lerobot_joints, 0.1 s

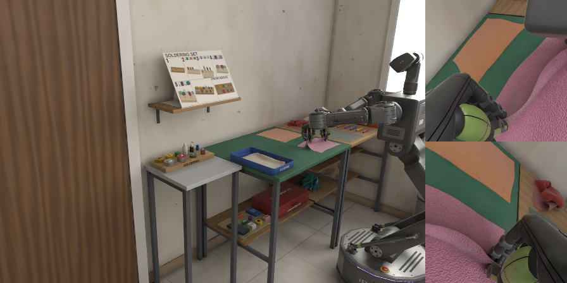R joints 86 26 -107 102 -137 74 -84, 526 -73 15, 2 -1 -100, 99 -12 2, 0, tips 15 33 124, 21 47 124, 4 48 125, -12 47 121, -28 49 109. L joints 80 42 -91 109 47 -64 60, 518 115 55, 3 1 -100, -96 28 -2, 0, tips 15 -36 126, 21 -50 125, 4 -49 127, -13 -47 122, -28 -49 109. Torso joints 363. Base. Camera -625 1938 711, 71 -63 -31, -66 -75 0
{"right_j1.pos": 86.4, "right_j2.pos": 26.0, "right_j3.pos": -106.7, "right_j4.pos": 101.7, "right_j5.pos": -137.3, "right_j6.pos": 73.5, "right_j7.pos": -83.6, "right_grip.pos": 0, "right_thumb_x.pos": 14.8, "right_thumb_y.pos": 32.9, "right_thumb_z.pos": 123.8, "right_index_x.pos": 20.8, "right_index_y.pos": 46.8, "right_index_z.pos": 124.5, "right_middle_x.pos": 4.5, "right_middle_y.pos": 48.1, "right_middle_z.pos": 124.6, "right_ring_x.pos": -12.4, "right_ring_y.pos": 47.0, "right_ring_z.pos": 121.2, "right_little_x.pos": -28.0, "right_little_y.pos": 49.0, "right_little_z.pos": 109.4, "left_j1.pos": 79.7, "left_j2.pos": 42.3, "left_j3.pos": -90.8, "left_j4.pos": 109.2, "left_j5.pos": 46.9, "left_j6.pos": -63.7, "left_j7.pos": 60.4, "left_grip.pos": 0, "left_thumb_x.pos": 15.0, "left_thumb_y.pos": -35.7, "left_thumb_z.pos": 125.6, "left_index_x.pos": 21.3, "left_index_y.pos": -49.7, "left_index_z.pos": 125.4, "left_middle_x.pos": 3.8, "left_middle_y.pos": -49.3, "left_middle_z.pos": 126.7, "left_ring_x.pos": -12.8, "left_ring_y.pos": -46.9, "left_ring_z.pos": 121.9, "left_little_x.pos": -28.1, "left_little_y.pos": -49.2, "left_little_z.pos": 109.2, "t1.pos": 363.4, "forward.pos": 0.0, "left.pos": 0.0, "turn_left.pos": 0.0}

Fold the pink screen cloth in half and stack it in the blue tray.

{"right_j1.pos": 86.4, "right_j2.pos": 26.0, "right_j3.pos": -106.8, "right_j4.pos": 101.7, "right_j5.pos": -137.5, "right_j6.pos": 73.5, "right_j7.pos": -83.6, "right_grip.pos": 0, "right_thumb_x.pos": 16.9, "right_thumb_y.pos": 49.8, "right_thumb_z.pos": 118.8, "right_index_x.pos": 19.8, "right_index_y.pos": 37.8, "right_index_z.pos": 120.5, "right_middle_x.pos": 4.5, "right_middle_y.pos": 44.1, "right_middle_z.pos": 122.6, "right_ring_x.pos": -12.4, "right_ring_y.pos": 47.0, "right_ring_z.pos": 121.2, "right_little_x.pos": -27.9, "right_little_y.pos": 48.9, "right_little_z.pos": 109.4, "left_j1.pos": 79.7, "left_j2.pos": 42.3, "left_j3.pos": -90.8, "left_j4.pos": 109.2, "left_j5.pos": 46.9, "left_j6.pos": -63.7, "left_j7.pos": 60.4, "left_grip.pos": 0, "left_thumb_x.pos": 17.1, "left_thumb_y.pos": -59.4, "left_thumb_z.pos": 116.7, "left_index_x.pos": 20.1, "left_index_y.pos": -40.6, "left_index_z.pos": 121.7, "left_middle_x.pos": 4.6, "left_middle_y.pos": -41.7, "left_middle_z.pos": 122.5, "left_ring_x.pos": -12.7, "left_ring_y.pos": -46.7, "left_ring_z.pos": 121.9, "left_little_x.pos": -27.1, "left_little_y.pos": -49.7, "left_little_z.pos": 109.1, "t1.pos": 363.4, "forward.pos": 0.0, "left.pos": 0.0, "turn_left.pos": 0.0}
